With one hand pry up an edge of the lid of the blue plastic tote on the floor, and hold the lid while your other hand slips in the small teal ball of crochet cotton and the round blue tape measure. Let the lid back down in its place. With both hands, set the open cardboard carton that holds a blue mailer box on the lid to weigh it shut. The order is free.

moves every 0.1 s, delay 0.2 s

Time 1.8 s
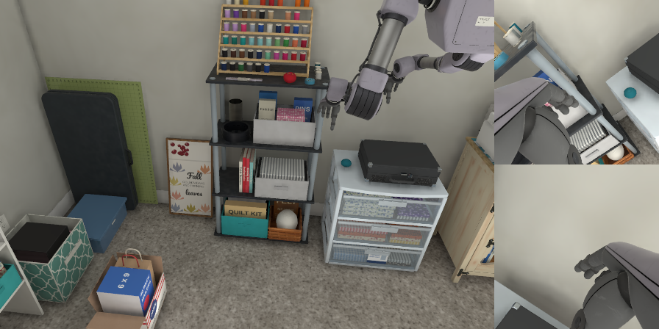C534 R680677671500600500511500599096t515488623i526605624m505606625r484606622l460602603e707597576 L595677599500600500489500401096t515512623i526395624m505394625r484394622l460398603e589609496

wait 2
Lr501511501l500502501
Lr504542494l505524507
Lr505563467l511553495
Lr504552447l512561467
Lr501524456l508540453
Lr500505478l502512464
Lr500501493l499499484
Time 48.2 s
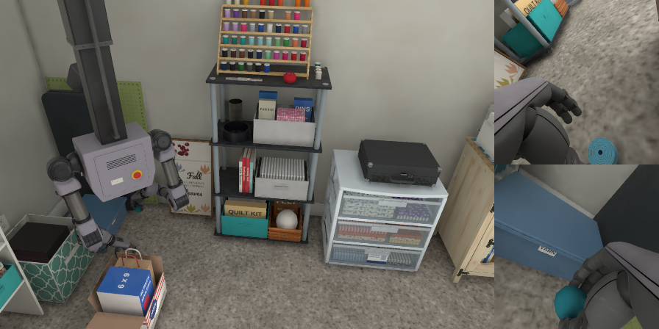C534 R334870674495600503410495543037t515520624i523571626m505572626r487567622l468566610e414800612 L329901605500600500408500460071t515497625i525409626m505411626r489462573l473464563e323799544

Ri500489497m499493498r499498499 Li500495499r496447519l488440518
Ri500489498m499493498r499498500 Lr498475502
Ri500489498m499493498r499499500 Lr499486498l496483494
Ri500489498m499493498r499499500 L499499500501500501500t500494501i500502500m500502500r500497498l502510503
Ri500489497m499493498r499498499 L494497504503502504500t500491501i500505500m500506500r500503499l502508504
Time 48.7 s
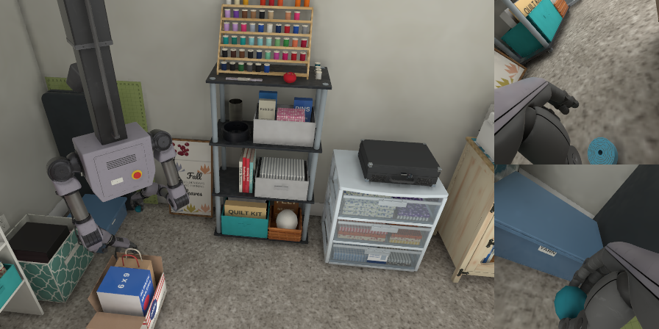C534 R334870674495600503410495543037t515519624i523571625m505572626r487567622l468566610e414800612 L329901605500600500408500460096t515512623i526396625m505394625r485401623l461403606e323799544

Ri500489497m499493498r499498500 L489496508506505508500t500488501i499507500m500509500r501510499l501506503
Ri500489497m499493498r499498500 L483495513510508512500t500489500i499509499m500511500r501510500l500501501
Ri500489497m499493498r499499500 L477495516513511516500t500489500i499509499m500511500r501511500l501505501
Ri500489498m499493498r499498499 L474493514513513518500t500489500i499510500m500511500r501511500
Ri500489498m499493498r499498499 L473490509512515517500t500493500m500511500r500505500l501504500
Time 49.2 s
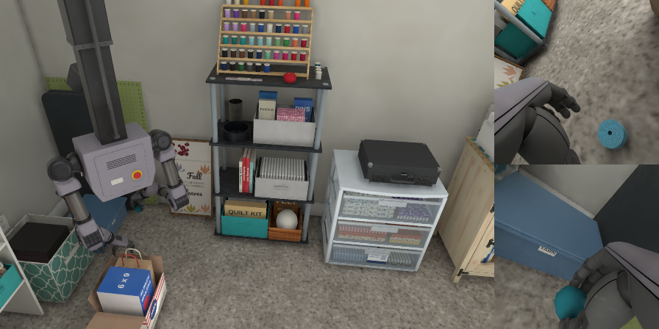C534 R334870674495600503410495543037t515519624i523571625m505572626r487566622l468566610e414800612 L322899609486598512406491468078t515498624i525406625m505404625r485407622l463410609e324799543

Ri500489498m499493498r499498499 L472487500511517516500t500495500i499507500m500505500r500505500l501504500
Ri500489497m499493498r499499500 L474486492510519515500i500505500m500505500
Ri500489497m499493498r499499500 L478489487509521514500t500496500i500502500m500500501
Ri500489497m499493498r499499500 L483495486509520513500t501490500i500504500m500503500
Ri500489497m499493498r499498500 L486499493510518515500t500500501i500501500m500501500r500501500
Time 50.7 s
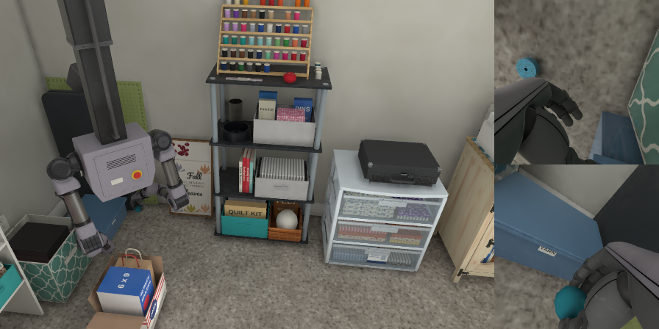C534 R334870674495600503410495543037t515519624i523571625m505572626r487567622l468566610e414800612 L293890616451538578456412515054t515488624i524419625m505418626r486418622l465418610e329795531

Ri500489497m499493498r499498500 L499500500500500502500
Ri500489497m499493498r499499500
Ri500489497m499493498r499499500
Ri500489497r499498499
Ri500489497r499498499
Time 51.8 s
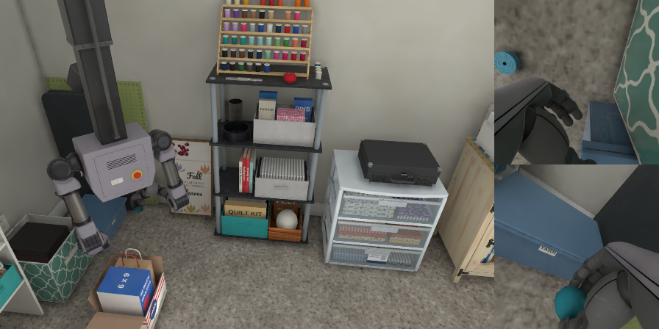C534 R334870674495600503410495543037t515519624i523571626m505572626r487567622l468566610e414800612 L288890622449533580464408515054t515488624i524419625m505418626r486418622l465418610e327796535

Ri500489497m499493498r499499500 L494500508t500496500i500504500m500504500r500504500l501503500
Ri500489497r499499500 L497500504t500495500i500505500m500505500r500505500l501504500
Ri500489497r499498499 L498500502t500495500m500505500r500505500l501504500
Ri500489498m499493498r499498499 Lt500496500i500505500m500506500r500505500l501504500
Ri500489498m499493498r499499500 Lt500496500i500504500m500505500r500505500l501504500
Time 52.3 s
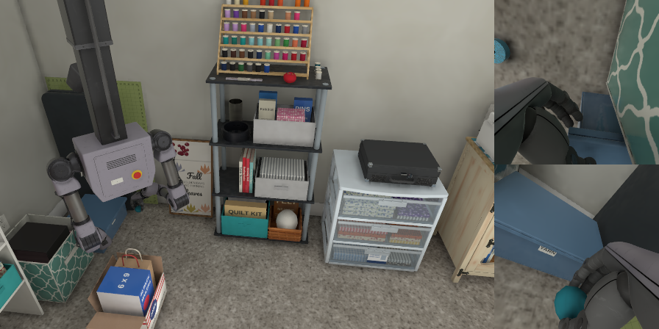C534 R334870674495600503410495543037t515519624i523571625m505572626r487566622l468566610e414800612 L284890627449533580464408515049t515485624i523421625m505421626r486421622l465420610e324798539

Ri500489498m499493498r499499500 Lt500496500i500504500m500506500r500505500l501504500
Ri500489497r499499500 Lt500496500i500504500m500506500r500505500l501504500
Rt502519496i500489497r499498500 Lt500496500i500504500m500506500r500505500l501504500
Ri500489497r499498500 Lt500496500i500504500m500506500r500505500l501504500
Ri500489497r499498500 Lt500496500i500504500m500506500r500505500l501505500
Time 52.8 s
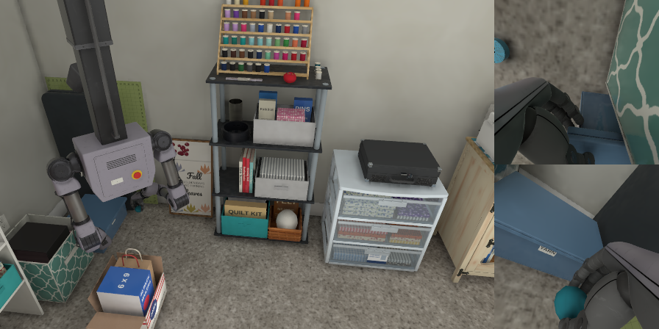C534 R334870674495600503410495543037t515519624i523571625m505572626r487567622l468566610e414800612 L284890627449533580464408515034t515479624i523428625m505431626r487429622l466427610e323798539

Ri500489497r499498499 Lt500496500i500504500m500506500r500505500l501505500
Ri500489498m499493498r499498499 Lt500496500i500504500m500506500r500505500l501505500
Ri500489498m499493498r499498499 Lt500496500i500504500m500501499r500505500l501505500
Ri500489498m499493498r499499500 Lt500501500i500504500r500505500l501506500
Ri500489497r499499500 Lt500501500i500504500m500500499r500505500l501506500
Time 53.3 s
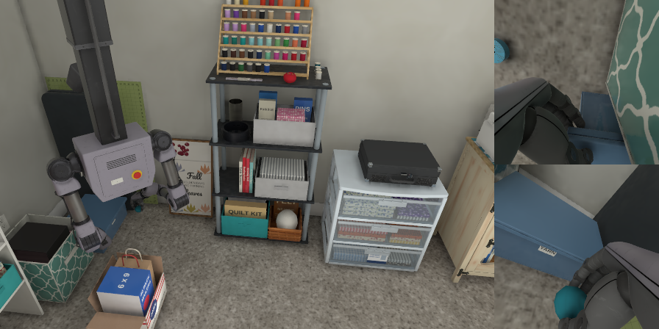C534 R334870674495600503410495543037t515519624i523571625m505572626r488566621l468566610e414800612 L284890627449533580464408515023t515475625i522434625m505438626r488437622l468434610e323798539

Ri500489497m499493498r499499500 Li500505500r500505500l501506500
Ri500489497r499498500 L500500504i500505500r500505500l501506500
Ri500489497r499498500 L499500510i500505500r500501499l501506500
Ri500489498m499493498r499498499 L498498514500500499500i499506500l501506500
Ri500489498m499493498r499498499 L497495516500501498500i499506500
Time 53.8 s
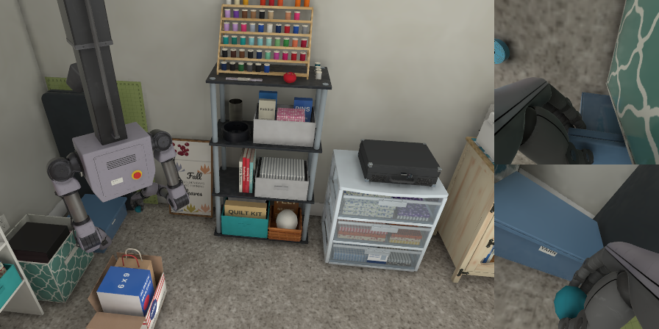C534 R334870674495600502410495543037t515519624i523571625m505572626r488566622l468566610e414800612 L284890627449534579464408516023t515476625i522439626m505437625r488443622l470443610e323798539

Ri500490498m499493498r499498499 L497489514500500497500i499508499r500499500
Ri500489497r499499500 L497484509500500496500t500495500i500505499l500498500
Rt501519496i500489497r499499500 L498479504500500494500t501483496i499510496m500504498r500501500
Ri500489497r499499500 L498477502500500493500t503470490i499516493m500508497r500503499
Ri500489497r499498500 L497472502500500491500t504464485i498521490m500511495r500504499
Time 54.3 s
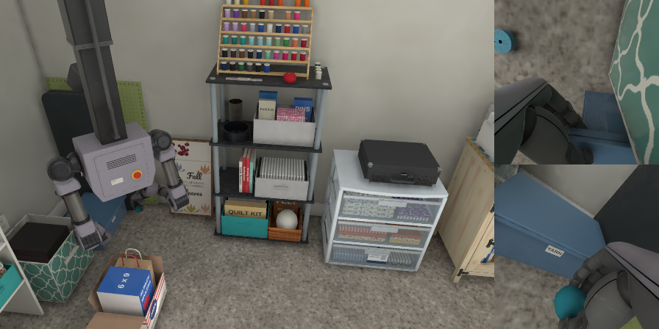C534 R334870674495600503410495543037t515519624i523571625m505572626r488566622l468566610e414800612 L284886632452537579459410517020t515475625i521442627m505437626r488442621l471447610e323799540

Ri500490497r499498499 L495466502499500488500m500512495
Ri500490498m499493498r499498499 L492460502499500486500t506466486i498523490m500513495l500501500
Ri500490498m499493498r499498499 L488459503499500486500t508466486i498522490r500505498
Ri500489498m499493498r499499500 L484460503499500486500
Ri500489497r499499500 L481460503499500485500
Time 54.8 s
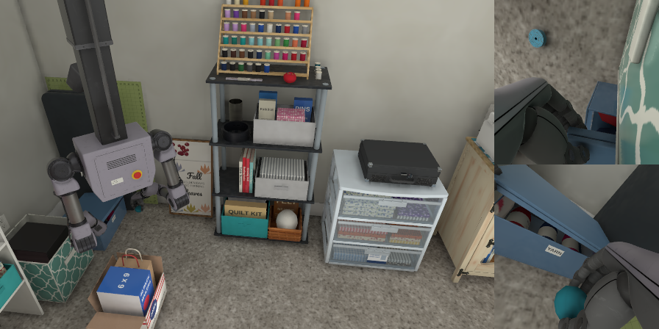C534 R334870674495600503410495543037t515519624i523571625m505572626r488566621l468566610e414800612 L282869632460548579442421519016t512471624i521443626m505437626r488443621l470446610e320798534

Ri500489497r499499500 L479462504498500485500
Ri500489497r499499500 L476463504498500486500r500501500
Ri500490498m499493498r499499500 L476467504499500487500
Ri500490498m499493498r499498500 L478474504499500489500
Ri500490498m499493498r499498499 L485483503499499492500
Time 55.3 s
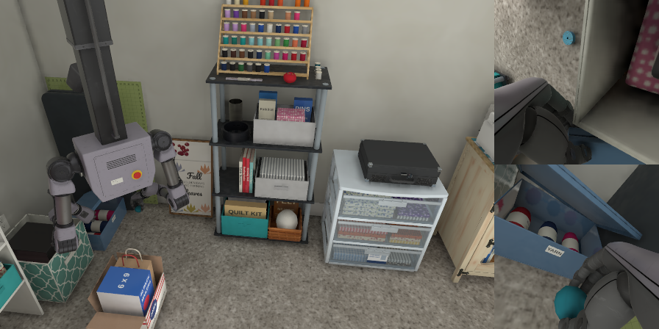C534 R334870674495600503410495543037t515519624i523571625m505572626r487566622l468566610e414800612 L272849633475559577423439521016t515472624i521443626m505438625r489446620l471446610e300798532

Ri500489498m499493498r499498499
Ri500489497r499498499 L500499501
Ri500489497r499499500
Ri500489497r499499500
Ri500490498m499493498r499499500 L500499501
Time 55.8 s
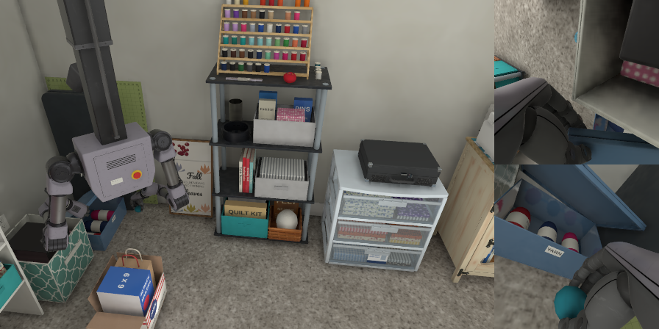C534 R334870674495600503410495543037t515519624i523571625m505572626r488566621l468566610e414800612 L267843634480562576418447521016t514472624i521443626m505438625r489445620l471446610e289797534

Ri500490498m499493498r499499500
Ri500490498m499493498r499498500
Ri500489497m499493497r499498499
Ri500489497m499493497r499498499 L502500502 B500500501
Ri500489498m499493498r499498499 L502500503500501500500 B500500504
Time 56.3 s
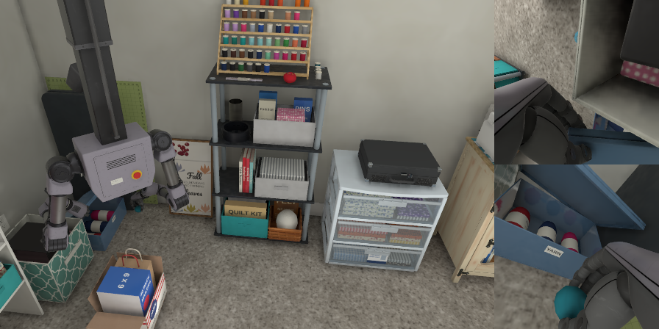C534 R334870674495600503410495543037t515519624i523571625m505572626r487566622l468566610e414800612 L267843634480562576418447521016t515472624i521443626m505438625r489446620l471446610e289797534

Ri500490498m499493498r499499500 L502500505 B500500506
Ri500490498m499493498r499500500 L503500507500502500500 B500500508
Ri500489497m499493498r499499500 L504500508500502500500 B500500509
Ri500489497m499493498r499499500 L505499509500502500500 B500500512
Ri500489498m499493498r499499500 L506499510500503500500 B500500514
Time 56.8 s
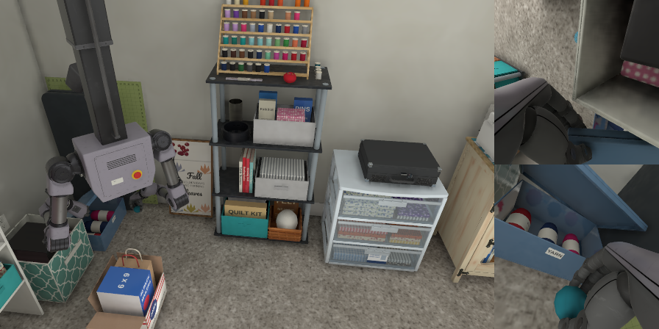C534 R332870674495600502409495541037t515519624i523571625m505572625r487566621l468566610e414800613 L267843634480562576418447521016t515472624i521443626m505438625r489446620l471446610e291798534

Ri500490498m499493498r499499500 L506500511501503500500 B500500515
Ri500490498m499493498r499498500 L507500513501503500500 B500500517
Ri500489497m499493498r499498500 L507500514500504500500 B500500518
Ri500489497m499493498r499498499 L508499515500505500500 B500500520
Ri500489497m499493498r499498499 L508499515500504500500 B500500520
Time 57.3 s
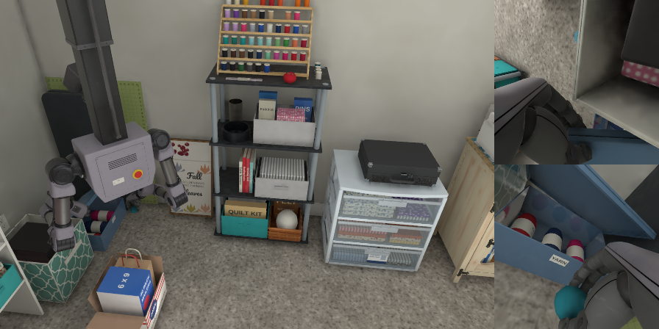C534 R327870672495600502407495536037t515519624i523571625m505572625r488566622l468566610e412800616 L267843634480561577418447521016t515472624i521443626m505439625r489446620l471446610e295799536

Ri500490498m499493498r499498499 L508500516500504500500t505465485r500502500 B500500521
Ri500490498m499493498r499499500 L509500517500505500500 B500500522
Ri500490498m499493498r499499500 L509499518500505500500 B499501524
Ri500489498m499493498r499499500 L509499518500505499500 B499501524
Ri500489498m499493498r499499500 L509500518500505499500r500503499 B500500524
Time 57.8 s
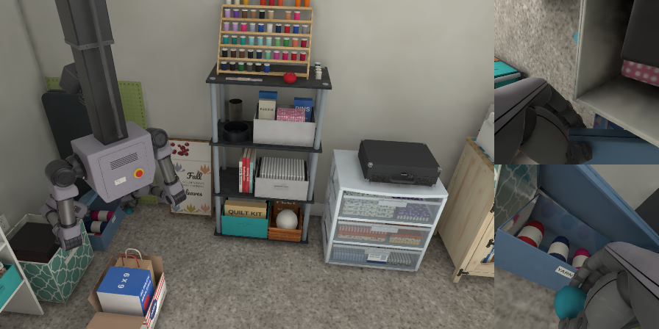C534 R320870669495600502404495528037t515519624i523571625m505572625r488566621l468566610e409800620 L267843634480561577418446522016t516472624i521443626m505439625r489446621l471446610e301801540

Ri500489497m499493498r499499500 L509500517500505500500 B500500524
Ri500489497m499493498r499498500 L510500518500505500500 B500500525
Ri500489497m499493498r499498499 L510499518500504500500 B500500524
Ri500490498m499493498r499498499 L509500517500504500500 B500500523
Ri500490498m499493498r499498499 L509500517500505500500 B500500523
